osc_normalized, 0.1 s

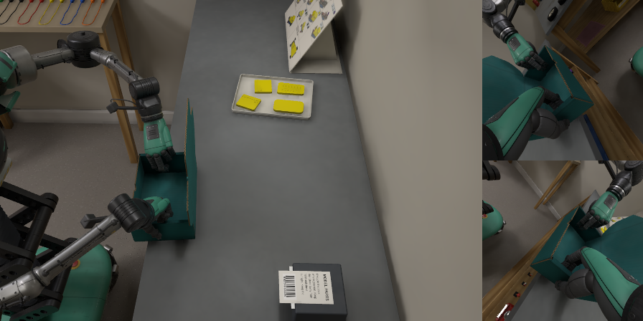R 549 -114 37, 21 -6 -98, -6 100 -7, 6, tips 14 36 125, 23 57 124, 6 57 124, -10 43 54, -22 42 51. L 528 113 39, 21 10 -97, -10 99 8, 6, tips 14 -38 124, 23 -59 123, 6 -59 123, -10 -44 55, -22 -42 50. Base. Camera 786 -731 973, -3 68 -73, 100 3 -1

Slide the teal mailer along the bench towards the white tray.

[0.006, 0.014, 0.025, 0.014, 0.000, 0.000, 1.00, 0.000, 0.000, 0.000, 0.000, 0.000, 0.000, 0.000, 0.000, 0.000, 0.000, 0.000, 0.000, 0.000, 0.000, 0.000, 0.006, 0.007, -0.013, 0.000, 0.000, 0.000, 0.99, 0.000, 0.013, 0.006, 0.000, 0.000, 0.000, -0.005, -0.010, 0.004, 0.000, 0.000, 0.000, 0.000, 0.000, 0.000, 0.000, 0.000, 0.000]
